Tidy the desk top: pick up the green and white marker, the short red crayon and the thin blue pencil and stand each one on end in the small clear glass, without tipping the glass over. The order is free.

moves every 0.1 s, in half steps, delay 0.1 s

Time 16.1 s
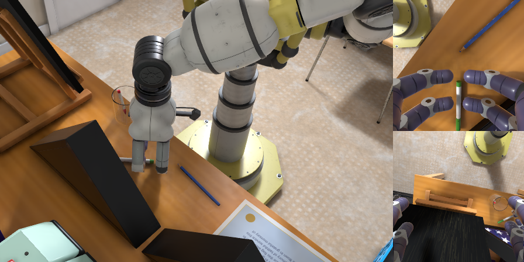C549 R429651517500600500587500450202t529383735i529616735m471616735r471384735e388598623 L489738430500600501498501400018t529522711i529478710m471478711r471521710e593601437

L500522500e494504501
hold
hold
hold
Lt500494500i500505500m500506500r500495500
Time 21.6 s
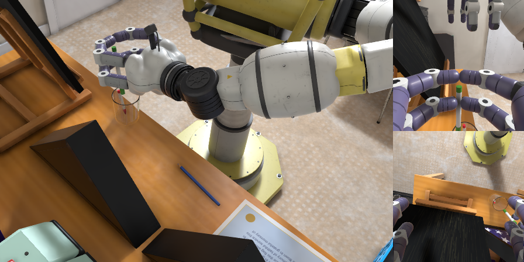C549 R429651516500600500587500450202t529383735i529616735m471616735r471384735e388598623 L460680474432522570572501569000t529512709i529489709m471486711r471516711e629622411

hold
Li500500499
L499504498
L500514500
L501528502i500503499m500506497r500494497
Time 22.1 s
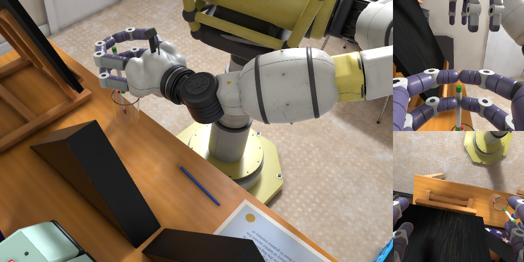C549 R429651517500600500587500450202t529383735i529616735m471616735r471384735e388598623 L460680474432521570572500569000t529512710i529488709m471486711r471516711e628623411

L499544503i500503499
L500556500
L499564498i500501500m500505498r500496498
L500566500i500500501
L500562500i500500499
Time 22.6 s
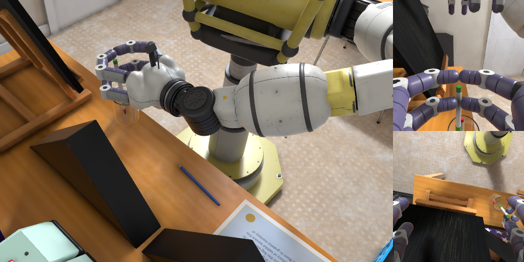C549 R429651517500600500587500450202t529383735i529616735m471616735r471384735e388598623 L460694474432521571572500569000t529512710i529489709m471486711r471516711e626633406

L500552500i500500499
L500538500
L500526500t500501500i500501500m500504498
L500514500t500502500i500499500m500502498r500497498
Lt500505501i500495501m500498499r500501499
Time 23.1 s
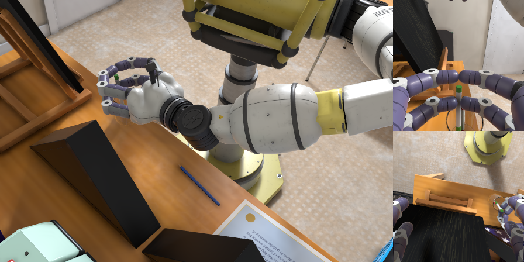C549 R429651517500600500587500450202t529383735i529616735m471616735r471384735e388598623 L460704474432520571572500569000t529513710i529488709m471486711r471516711e625640404

Lt500506501i500492501m500495499r500503499
Lm500495499r500504499
Lt500503500m500496500r500503500
hold
hold
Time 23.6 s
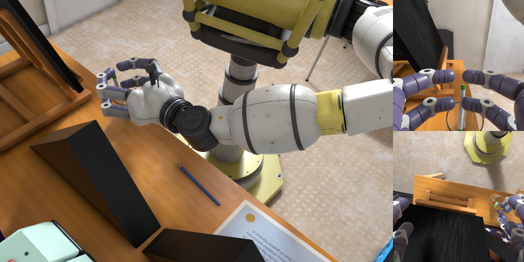C549 R429651517500600500587500450202t529383735i529616735m471616735r471384735e388598623 L460705474432521570572500569013t529519710i529481710m471481710r471519710e625639404

hold
hold
L502492499491502504500
L504482496478506509500
L512476487461510515500
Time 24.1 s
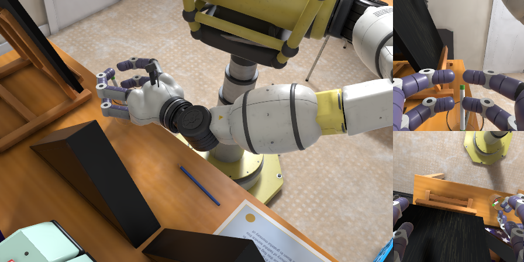C549 R429651516500600500587500450202t529383735i529616735m471616735r471384735e388598623 L460704474432522570573505568013t529520710i529481710m471480710r471519710e625637405

L521476478449514519500
L531480469437522523500
L538484461431528523500
L543488456429532524500
L547494452430536522500
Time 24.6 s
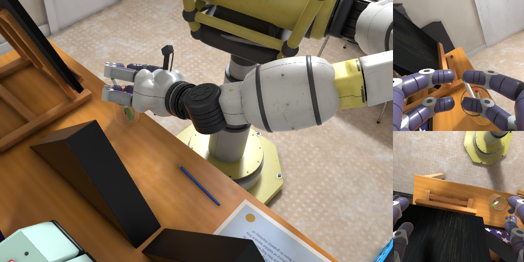C549 R429651517500600500587500450202t529383735i529616735m471616735r471384735e388598623 L468700466437544565576551540013t529520710i529481710m471480710r471519710e632619413

L548500449434540520500
L550502448433544518500
L553506449436548514500
L554508446436550514500
L554512444438552511500
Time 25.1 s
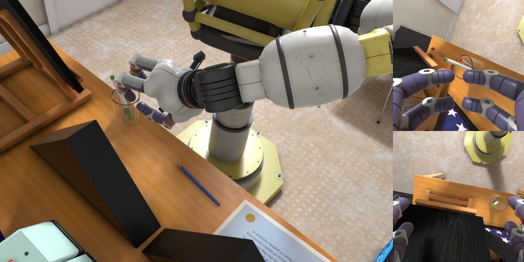C549 R429651517500600500587500450202t529383735i529616735m471616735r471384735e388598623 L482701452449567553565571473014t529520710i529480710m471480710r471519710e638608419

L556516443442556509500
L554516444445558506500
L554520444446560505500e497480517
L556522443449562501500
L559526443452566497500
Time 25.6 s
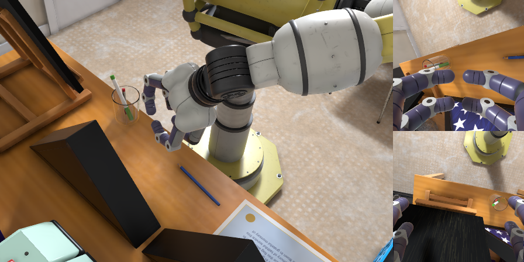C549 R429651517500600500587500450202t529383735i529616735m471616735r471384735e388598623 L497706436464586537526547416014t529520710i529480710m471480710r471519710e641605421

L558528442454568494500
L558534442456570493500
L556538443460570491500e487498502
L558542442462570488500
L556546443465572484500
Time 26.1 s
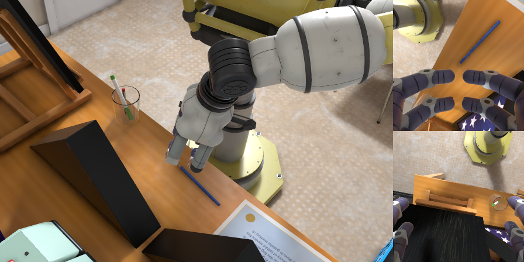C549 R429651517500600500587500450202t529383735i529616735m471616735r471384735e388598623 L513715420483597518467511406014t529520710i529480710m471480710r471519710e641606420

L555554445469570482500
L548560453476556483500
L539562462484540486500e483508493
L526554476490520489500e484506495
L514542488
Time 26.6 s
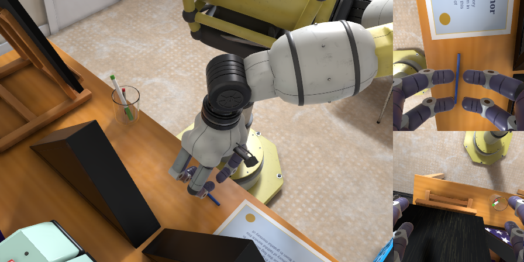C549 R429651517500600500587500450202t529383735i529616735m471616735r471384735e388598623 L526729406499600502425500434014t529520710i529480710m471480710r471519710e639610417

L504524498
hold
L500500500498500501500
hold
hold
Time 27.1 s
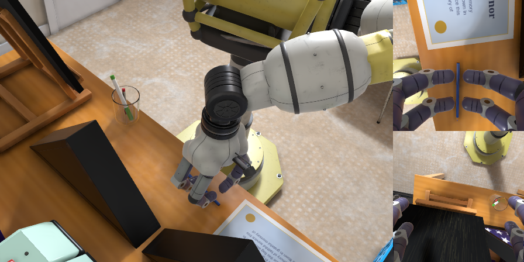C549 R429651517500600500587500450202t529383735i529616735m471616735r471384735e388598623 L527733406500600500425500434014t529520710i529480710m471480710r471519710e639611417

L503516501
L504530503
L504540500
L502538499
L500530500
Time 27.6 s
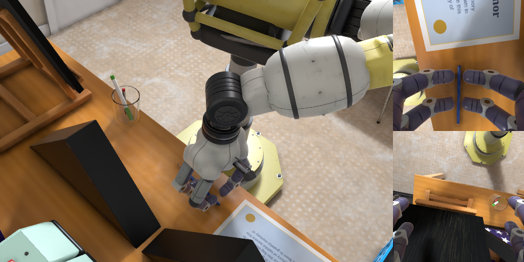C549 R429651517500600500587500450202t529383735i529616735m471616735r471384735e388598623 L528739405500600500425500434014t529520710i529480710m471480710r471519710e638614415

L501522502
L500510500
hold
hold
L500500500t500494500i500505500m500505500r500495500
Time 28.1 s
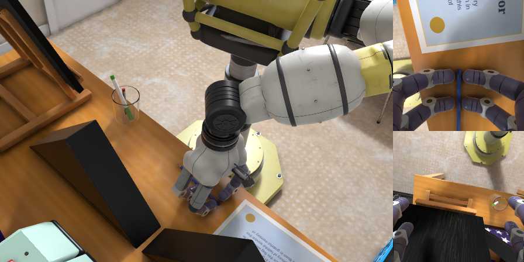C549 R429651517500600500587500450202t529383735i529616735m471616735r471384735e388598623 L528743406500600500425500434014t529520710i529480710m471480710r471519710e637615414

hold
Lt500495500i500505500r500495500
Lt500496500i500505500m500505500r500495500
Li500505500m500505500r500495500
Lt500496500i500505500m500505500r500495500
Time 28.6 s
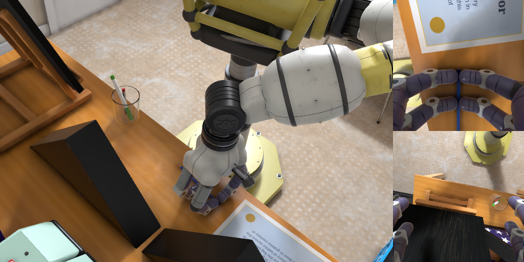C549 R429651517500600500587500450202t529383735i529616735m471616735r471384735e388598623 L528743406500600500425500434000t529512711i529487711m471487711r471512711e637615414

Lt500501499i500501499m500501499r500499499
Lt500499498i500503497m500503497r500497497
L500498500i500504497r500496497
L500490500i500503498r500496498
L500478500
L500470500e503484510
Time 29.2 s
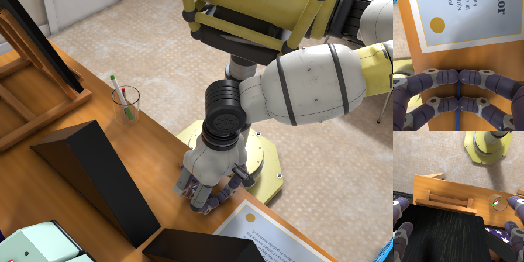C549 R429651517500600500587500450202t529383735i529616735m471616735r471384735e388598623 L528742406500600500425500434000t529512710i529488710m471488710r471512710e638614415

L500464500
L500462500
L500468500
hold
L500500500
